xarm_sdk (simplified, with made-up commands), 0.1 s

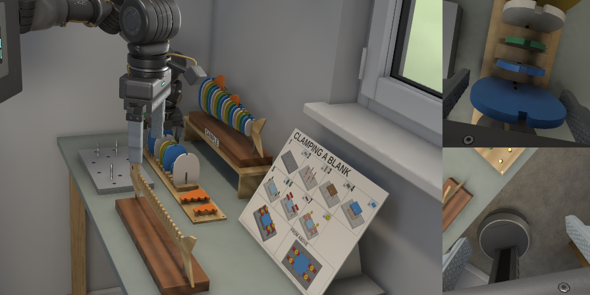R 581 -252 442, 0 0 -100, 0 -100 0, 110. L 338 705 63, -15 22 -96, 84 55 0, 104. Base. Camera 870 -1209 835, -16 92 -37, 98 19 7
right.set_servo_cartesian([580.9, -251.7, 442.3, -180.0, 0.0, 0.0])
right.set_gripper_position(850)
left.set_servo_cartesian([338.3, 705.2, 63.1, -179.8, -15.7, 123.2])
left.set_gripper_position(804)
base.move(0.0, 0.0, 0.0)

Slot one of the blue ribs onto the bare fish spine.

right.set_servo_cartesian([580.9, -251.9, 442.3, -180.0, 0.0, 0.0])
left.set_servo_cartesian([338.4, 705.4, 63.2, -179.9, -15.7, 123.2])
left.set_gripper_position(603)
base.move(-0.2, 0.0, 0.0)
